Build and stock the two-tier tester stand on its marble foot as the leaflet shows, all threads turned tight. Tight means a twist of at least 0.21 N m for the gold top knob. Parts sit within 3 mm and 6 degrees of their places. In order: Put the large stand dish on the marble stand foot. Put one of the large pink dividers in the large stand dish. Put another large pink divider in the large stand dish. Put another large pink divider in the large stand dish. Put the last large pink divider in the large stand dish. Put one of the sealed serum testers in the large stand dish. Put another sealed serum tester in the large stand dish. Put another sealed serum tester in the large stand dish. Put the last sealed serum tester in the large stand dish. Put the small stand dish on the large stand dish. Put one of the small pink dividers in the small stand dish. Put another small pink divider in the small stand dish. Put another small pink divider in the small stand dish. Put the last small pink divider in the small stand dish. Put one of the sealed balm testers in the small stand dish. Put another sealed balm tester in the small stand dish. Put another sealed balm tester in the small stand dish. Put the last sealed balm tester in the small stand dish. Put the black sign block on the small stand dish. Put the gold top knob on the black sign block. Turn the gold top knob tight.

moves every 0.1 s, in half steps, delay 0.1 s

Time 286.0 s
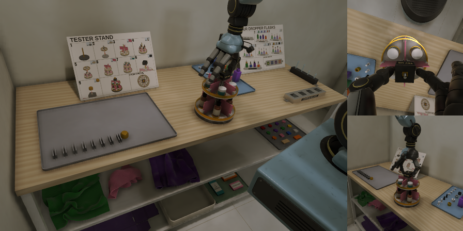C537 R565614494499600499423498436056t500459676i530618662m500538678r470616664e590463416

R500468500i500505496r500506495
R500468498
R500480498i500501499
R500490500
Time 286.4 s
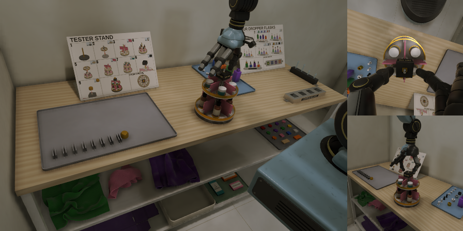C537 R565608494499600499423498436056t500459676i530624657m500538678r470624657e591461413

hold
hold
hold
R500480500t500503500m500497500
R494460497500498500500t500505500m500495500
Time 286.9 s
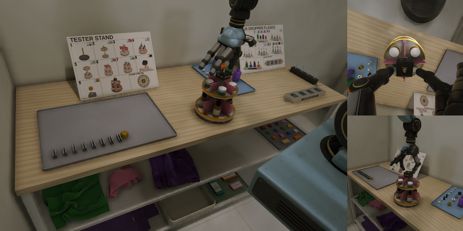C537 R565607494499600499423498436056t500459676i530624657m500538678r470624657e591460413

R465452479498484498500
R432466461495470495500t500505500m500495500
R406500448493458493500t500501500m500498500
R395534440493454493500t500507499i500496503m500489498r500496503
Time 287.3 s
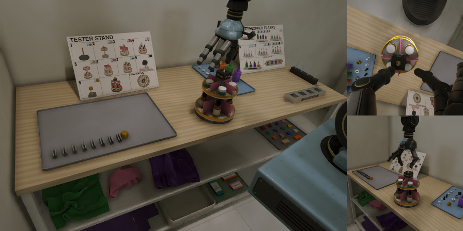C537 R559599490500600498430498428047t500463676i530624657m500533678r470624657e591457407

R391552438493452491500t500502500i500501500m500499500r500501500e435524513
R390552436495452491500t500506499i500499501m500492498r500499501e429528510
R388552435497450490500t500500501i500502498m500504501r500503498
R392554436497450492500
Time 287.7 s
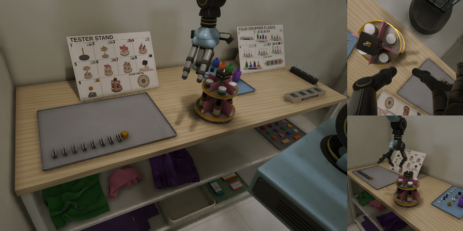C537 R536608477508600494459498409037t500467675i530624658m500528677r470623658e578462409

R392552436497452492500
R390552434499452490500t500499500
R390552434501452490500
R390554434501452490500
